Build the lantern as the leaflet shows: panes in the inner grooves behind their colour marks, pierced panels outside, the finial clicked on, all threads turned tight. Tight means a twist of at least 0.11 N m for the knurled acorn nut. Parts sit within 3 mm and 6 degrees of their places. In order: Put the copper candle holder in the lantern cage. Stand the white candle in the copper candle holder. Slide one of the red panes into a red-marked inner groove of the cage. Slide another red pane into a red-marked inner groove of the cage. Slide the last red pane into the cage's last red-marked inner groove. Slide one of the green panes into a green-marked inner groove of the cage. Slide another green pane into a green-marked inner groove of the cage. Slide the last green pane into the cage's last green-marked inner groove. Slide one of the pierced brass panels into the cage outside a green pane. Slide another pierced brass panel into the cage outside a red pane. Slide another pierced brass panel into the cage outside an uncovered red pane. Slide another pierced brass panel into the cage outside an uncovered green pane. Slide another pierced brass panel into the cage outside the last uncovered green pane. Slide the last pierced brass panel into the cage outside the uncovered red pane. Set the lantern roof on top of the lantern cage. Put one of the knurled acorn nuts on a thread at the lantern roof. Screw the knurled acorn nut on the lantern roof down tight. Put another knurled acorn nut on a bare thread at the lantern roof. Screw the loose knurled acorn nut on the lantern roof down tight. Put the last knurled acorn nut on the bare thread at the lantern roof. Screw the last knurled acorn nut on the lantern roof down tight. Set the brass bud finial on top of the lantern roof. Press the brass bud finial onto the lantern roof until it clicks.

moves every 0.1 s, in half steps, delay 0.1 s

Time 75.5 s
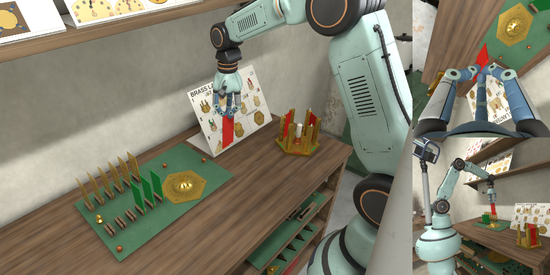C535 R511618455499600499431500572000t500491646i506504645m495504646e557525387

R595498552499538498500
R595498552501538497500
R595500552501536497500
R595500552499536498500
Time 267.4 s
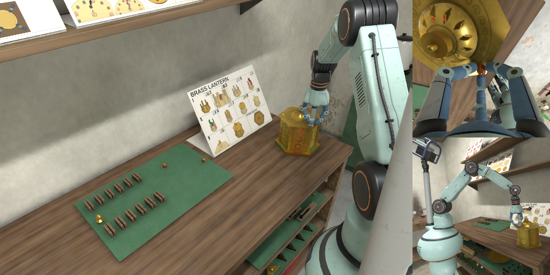C535 R595654493500600500568500426019t500483646i515509646m485508646e586543421

R500500500500386500500t500498501i502501500m498501500
R499500498500386500500
R499500498500384500500m499501500
R500500500500386500500
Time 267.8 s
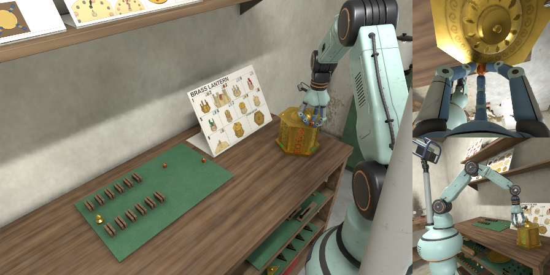C535 R595654493500600500600500505022t500481646i516510646m483509646e586543421

R501500502500386500500
R501500502498386501500
R500500500498386501500
R500502500500386500500
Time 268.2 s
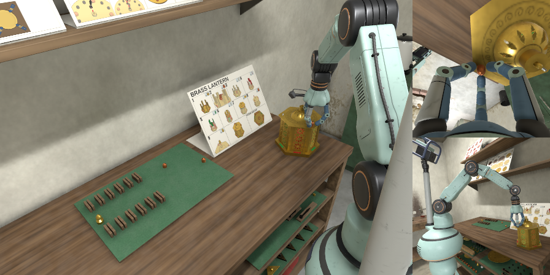C535 R595654493500600500552500586023t500481647i517510646m483510646e586543421

R500500500500386500500
R500500500499386498500
R500500500499386498500
R500500500500386500500
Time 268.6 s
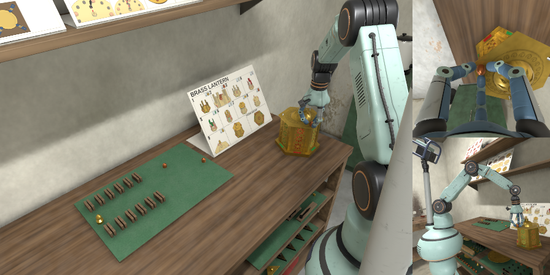C535 R595655493500600500478500598023t500481647i517510646m483510646e586543421

R500500500498386501500
R500500500498386501500
R500500500500386500500
R500500500500386500500
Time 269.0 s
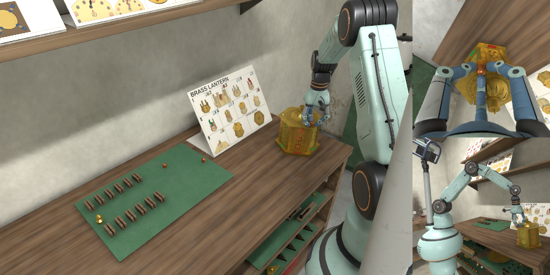C535 R595655493500600500412500547023t500481647i517510646m483510646e586543422

R500500500500386500500
R500500500500386500500
R500500500500386500500t500505500i497498500m504498500
R500500500499384498500
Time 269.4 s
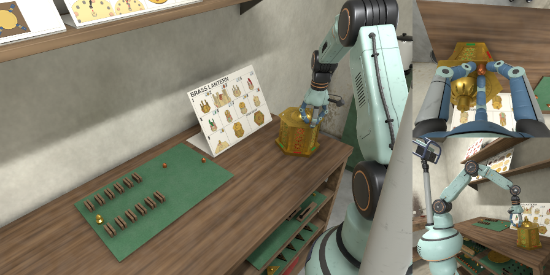C535 R595655493499600500407500463023t500481647i517510646m483510646e586543421

R500500500499394498500t500505500i496498500
R499500498500434500500t500505500i496498500m504498500
R499500498500476500500t500501500i500499500m501500500
Rt500507496i492495495m509496495
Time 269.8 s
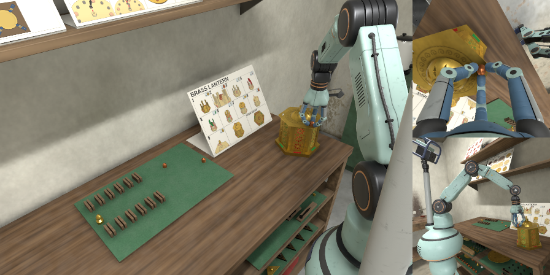C535 R595655493500600500454500411015t500485647i514508647m486508647e586543421

Rt500514492i485490490m517491490
Rt500518490i480488487m521489486
Ri481489488m520489487
R500498500500508500500
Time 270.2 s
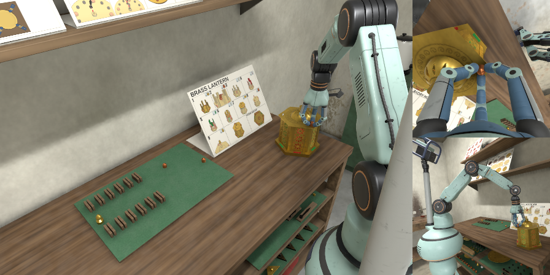C535 R595655493500600500456500410012t500486646i512507645m488507646e586543421

R500498500500548500500
R500500500501592502500
R499500498501612502500
R499498498500614500500
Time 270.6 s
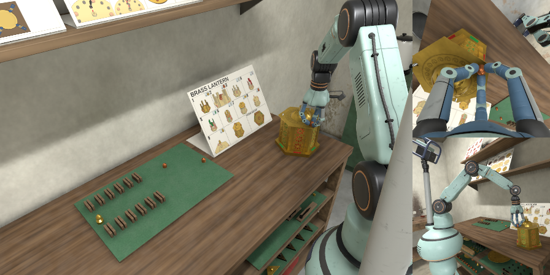C535 R595655493500600500427500431012t500486646i512507645m488507646e586543422

R499498498500614500500
R499498498500614500500
R500498500500614500500
R498498501500614500500
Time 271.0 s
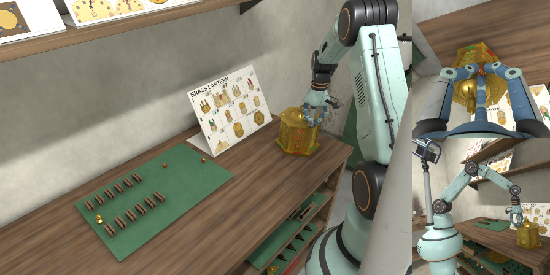C535 R595655493500600500401500511012t500486646i512507645m488507646e586543421

R497498499500614500500
R499498498500614500500
R500498500500616500500
R498498501502614499500
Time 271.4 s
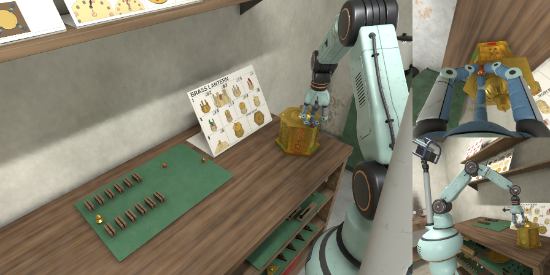C535 R595655493500600500444500583012t500486646i512507645m488507646e586543421

R498498501502614499500
R500498500500614500500
R500498500500616500500
R498498501502616499500
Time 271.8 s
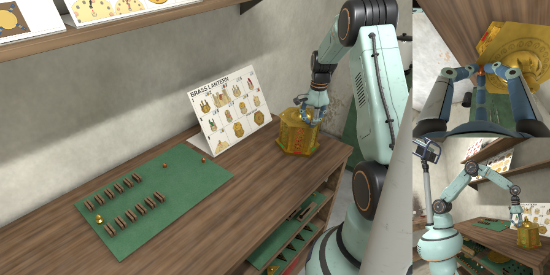C535 R595655493500600500538500593012t500486646i512507645m488507646e586543421

R498498501502614499500
R500498500501614502500
R500498500501616502500
R500498500500614500500
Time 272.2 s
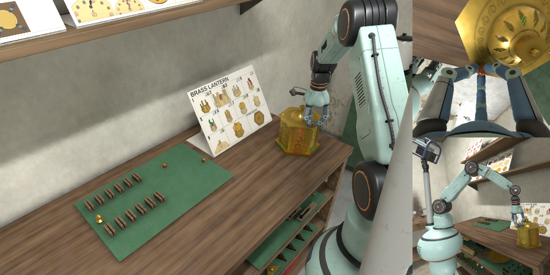C535 R595655493500600500591500541012t500486646i512507645m488507646e586543421

R500498500502614499500
R500498500502614499500
R500498500500614500500i482489488
R500498500500614500500
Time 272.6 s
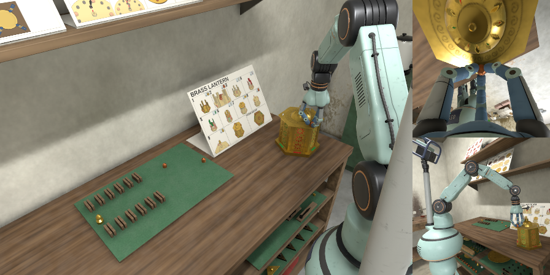C535 R595655493500600500590500456012t500486646i512507645m488507646e586543421

R500498500500614500500
R500498500500604500500t500513493i486491492m515491491
R500498500500566500500t500504498i495497498m505497498
R499498498500516500500t500499500i501501500m499500500
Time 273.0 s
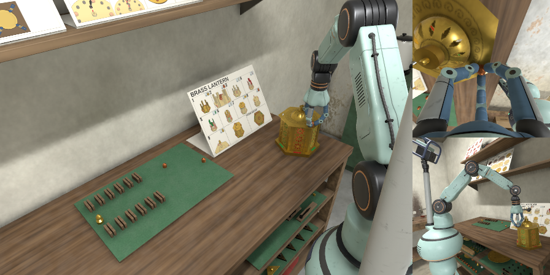C535 R595655493500600500522500402012t500486646i513507646m488507646e586543422

R499498498500458500500t500497500i502502500m497501500
R500500500500414500500t500497499i502502499m497502499
R500500500500396500500
R500500500500392500500t500498500i501500500m499501500
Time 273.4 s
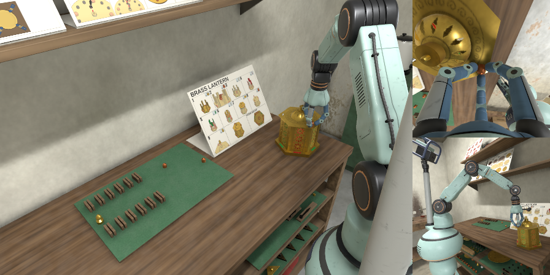C535 R595655493500600500549500413018t500483646i515509646m485508646e586543421

R500500500500390500500t500498501i501500501m499501501
R500500500498392501500i501501501
R500500500498392501500i501501501m499500501
R500500500500392500500
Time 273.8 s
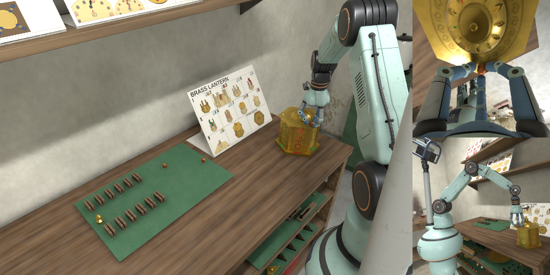C535 R595654493500600500597500477022t500481647i516509646m484510646e586543421

R500500500500390500500
R500500500500392500500
R500500500500392500500
R500500500500392500500t500505500i496497500m505497500
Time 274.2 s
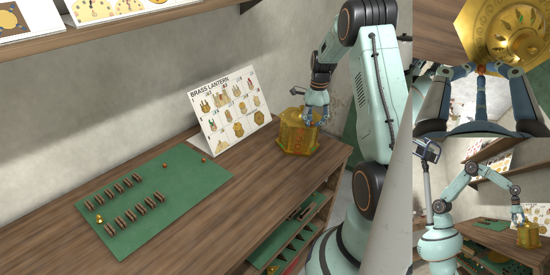C535 R595655493500600500583500556023t500481647i517510647m483510647e586543421

R500500500500390500500i496497500
R500500500500400500500t500506500i495497500m505497500
R500500500499438498500i495497500m501500500
R500500500499478498500t500504498i495497498m507498497
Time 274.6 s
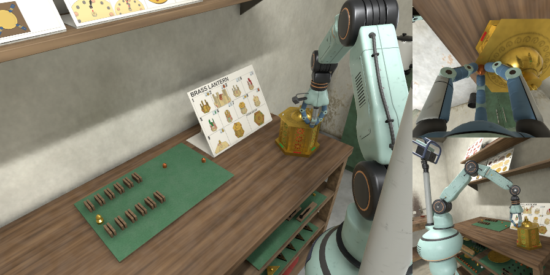C535 R595654493500600500517500598015t500485647i514508647m485507648e586543421

Rt500510495i488492493m514493492
Rt500513493i485490489m518491489
Ri486491490
Rm517492491
R500498500500508500500t500513493i484490489m519490489
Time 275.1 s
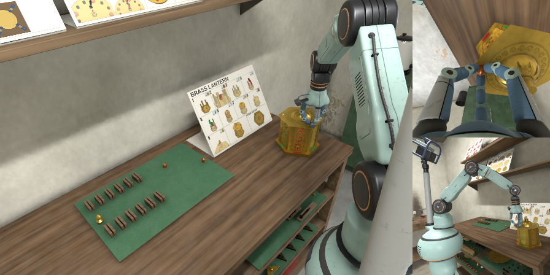C535 R595655493501600500508500600012t500486646i512507646m487507646e586543421

R501498502500546500500t500515492i481488488m521489487
R501500502501586502500t500515491i481488487
R500498500501606502500t500517491i479488486m522488486
R500498500500608500500t500519489i477487483m524486483
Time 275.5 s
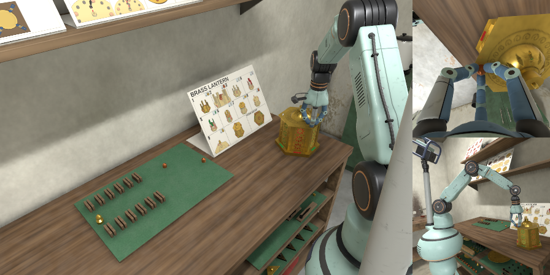C535 R595655493500600500540500592011t500486646i512506646m488507646e586543421

R501498502500608500500t500521487i474485480m527485480
R501498502502610499500t500522486i473485479m528484479
R500498500502610499500i473485480
R502498499500610500500t500522487
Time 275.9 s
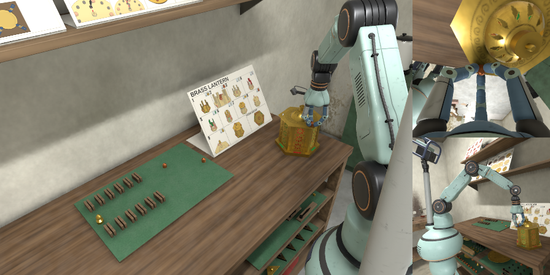C535 R595655493500600500597500522011t500487646i512507646m488506646e586543422

R503498501500608500500
R502498499500608500500
R502498499502608499500
R502498499500610500500
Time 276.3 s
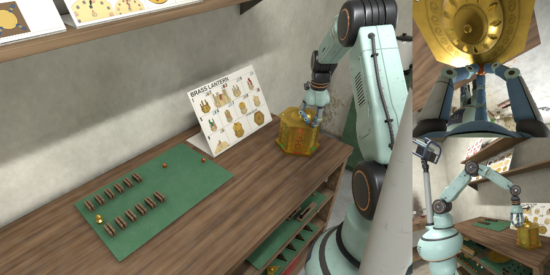C535 R595655493500600500588500453011t500487646i511507646m488506646e586543422

R502498499500610500500
R502498499500600500500t500517491i480488486m522488485
R499498498501562497500t500506497i493496496m508495496
R499498498501516497500t500499500i501500500m499500500
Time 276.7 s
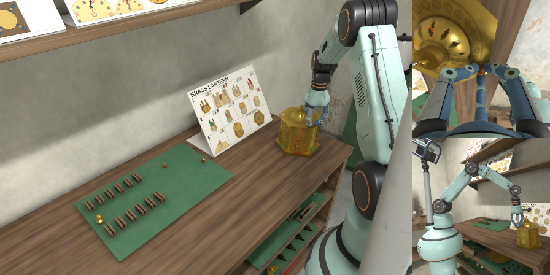C535 R595655493499600500528500404011t500487646i511507646m487506646e586543422

R500498500500458500500t500497500i502502500m497502500
R500500500498414501500t500496500i503502500m497502500
R500500500500394500500
R499500498500390500500
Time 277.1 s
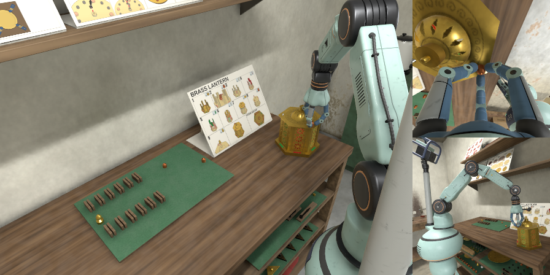C535 R595655493500600500558500418018t500483646i514509646m484508647e586543421

R499500498500392500500t500499500i502501500m499501500
R500500500500392500500t500499500m499501500
R501500502500392500500m499501500
R500500500500392500500t500499500
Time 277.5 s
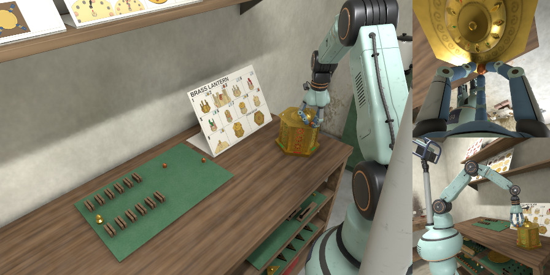C535 R595655493500600500597500477022t500481646i516510646m483509647e586543421

R500500500498392501500
R500500500497392499500
R500502500500392500500
R500500500500392500500t500505500i497498500m505498500
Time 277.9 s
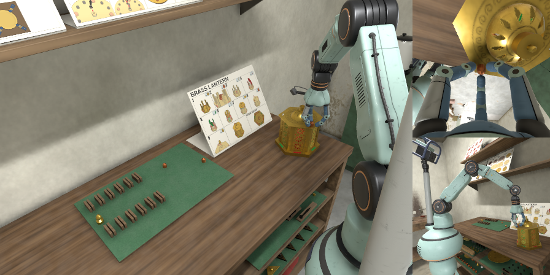C535 R595654493500600500583500555023t500480646i517510646m483510647e586543421

R500500500500392500500
R500500500500400500500t500505500i497498500m505497499
R500500500500438500500t500505500i496498500m505497499
R500500500500478500500t500499500i499499500m501500500
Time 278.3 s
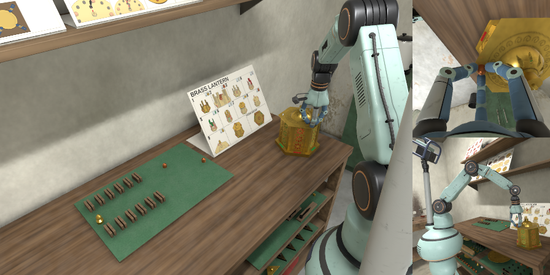C535 R595655493500600500518500598016t500485647i514508646m486508647e586543421

Rt500508496i490494495m512494494
Rt500517490i480488486m522488485
Rt500523486i473484479m529484478
Ri474484480m528485479
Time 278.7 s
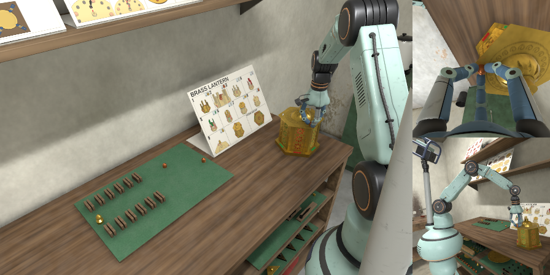C535 R595655493500600500508500600012t500486646i512508646m488506646e586543421

R500500500500506500500i475484481
R500500500500540500500
R500500500500578500500t500520488
R498500501500594500500
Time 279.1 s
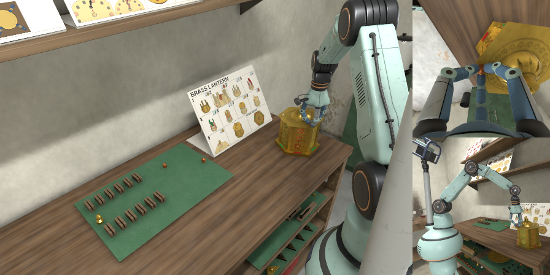C535 R595655493500600500521500598010t500487645i512507645m489507646e586543421

R498500501500590500500
R498500501500556500500i474487481m525484480
R498500501500518500500
hold
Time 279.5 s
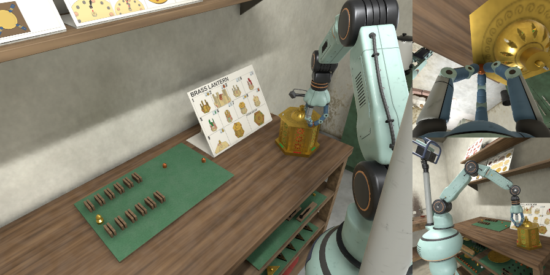C535 R595655493500600500572500569010t500487645i513506645m490507646e586543421

hold
R501500502500540500500
R500500500500580500500
R500500500502594499500i473488481m525483480
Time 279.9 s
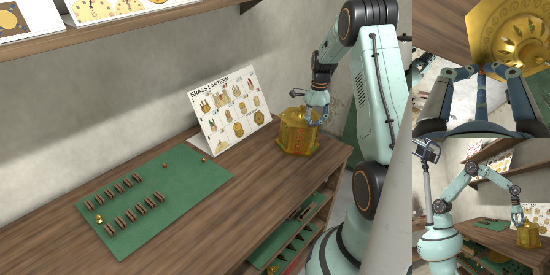C535 R595655493500600500581500558010t500487645i513506645m490507646e586543421

R501500502502590499500
R501500502500556500500
R501500502500520500500
hold
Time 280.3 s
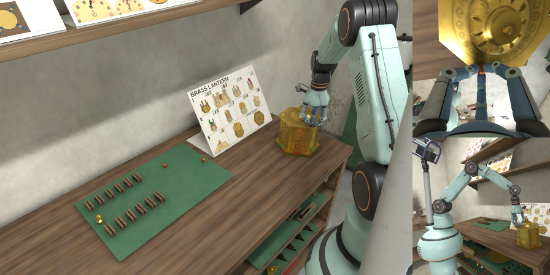C535 R595655493500600500600500503010t500487645i513506645m490507646e586543421

hold
R501500502500526500500
R500500500500554500500
R500500500502566499500
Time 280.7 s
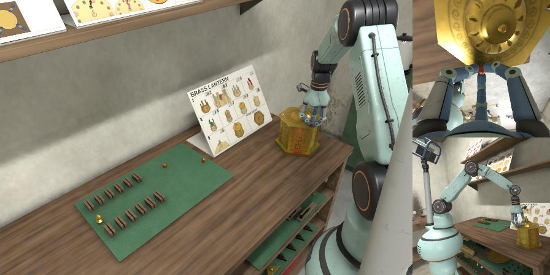C535 R595655493500600500600500494010t500487645i513506645m490507646e586543421

R501500502502562499500i472489481m524482480
R501500502500538500500
R503500501500514500500i471491481m522480480
hold
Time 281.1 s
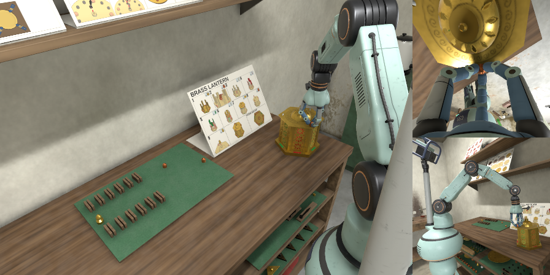C535 R595655493500600500589500455010t500487645i514505645m491508646e586543421

hold
R501500502500510500500
R501500502500520500500
R501500502500516500500t501520488i470492481m521479481
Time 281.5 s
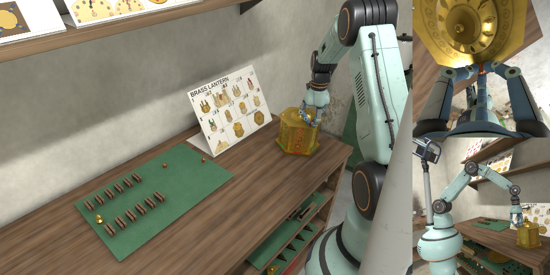C535 R595655493500600500587500450010t500487645i514505645m491508646e586543421

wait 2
Rt501516491i478491486m517483486
Rt500505497i491498496m506494496
Rt500499500i501501500m499500500
Rt500497500i502502500m497501500
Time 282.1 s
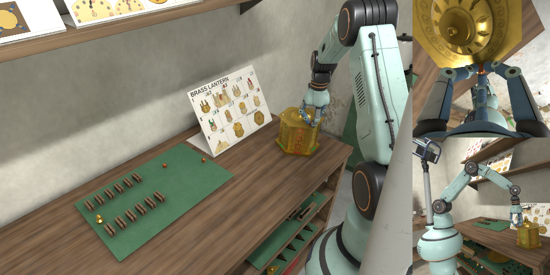C535 R595655493500600500583500444012t500486646i514505646m490508646e586543421

Rt500496500i503502500m497501500
hold
Rt500499500i501501500
hold
Rt500499500i500501500m497501500
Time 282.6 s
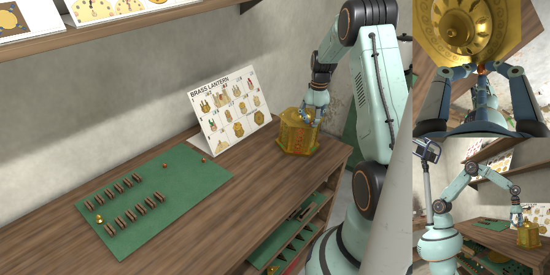C535 R595655493500600500583500444019t500482646i517507646m486510646e586543421

Rt500498501i500502501
R500498500i501502501m497501500
R500488500t500498501i501502501
R500474500
R499458498m499500500
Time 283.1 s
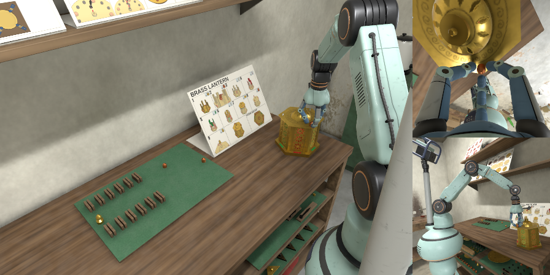C535 R595653493500600500583500445023t500480646i518509646m483511646e586543421

R497448499500496500500t500499500i501501500m498500500
R483460496500486500500t500499500
R463478496503476501500
R443500495503460501500
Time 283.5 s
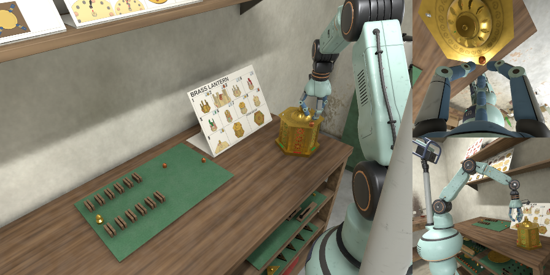C535 R593644493500600500586500449026t500479647i518510647m482511646e585539417

R425512494503446501500
R414518492503440501500
R410520489505436502500
R407522488505434502500
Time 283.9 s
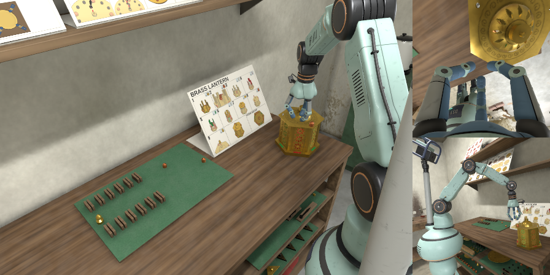C535 R578646491499600503599501483026t500479647i519510647m481511646e578537415

R408520490506436499500
R406520491506436499500
R408520490506436499500
R408522490506436499500
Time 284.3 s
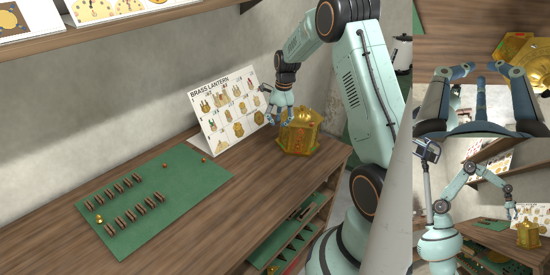C535 R557650489497600506594500533026t500479647i519510647m481511646e569538414

R408520490505434498500
R408518490507434497500
R406520491508434499500
R408522490507436497500
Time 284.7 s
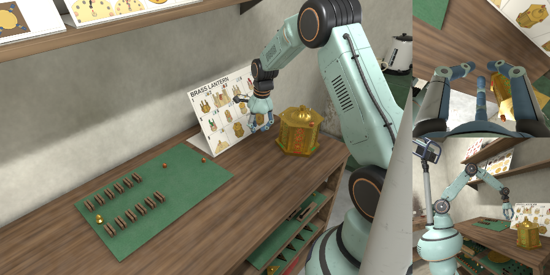C535 R534655487495599510562495579026t500479647i519510647m481511646e558541414

R408520490507436497500
R408520490507436497500
R408520490508436494500
R408520490510436493500
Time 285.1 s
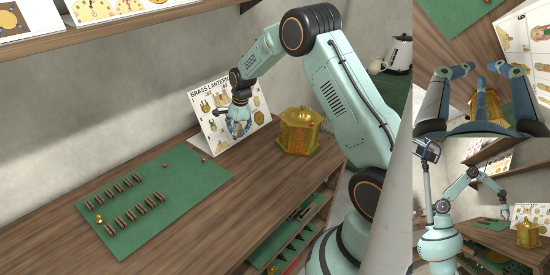C535 R516659485493599512523490597026t500479647i519510647m481511646e551545414

R408520490510436493500
R408520490508436494500
R406520491510436493500
R406520491510436493500
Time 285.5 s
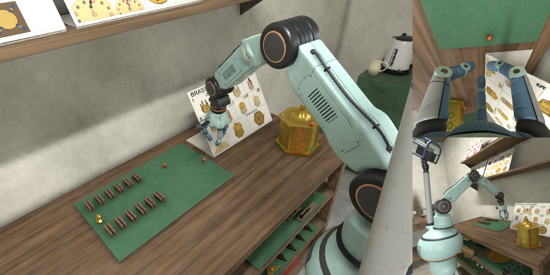C535 R496664483492598516474483595026t500479647i519510647m481511646e540551414

R408522490509436492500
R408520490511436491500
R408520490511436491500
R408520490511438491500
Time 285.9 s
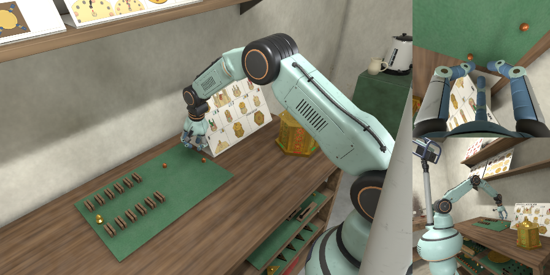C535 R475668480490598519431480569026t500479647i519510647m481511646e530560413

R406522491513438490500
R411520491513440490500
R417522491511444491500
R436532493509456492500
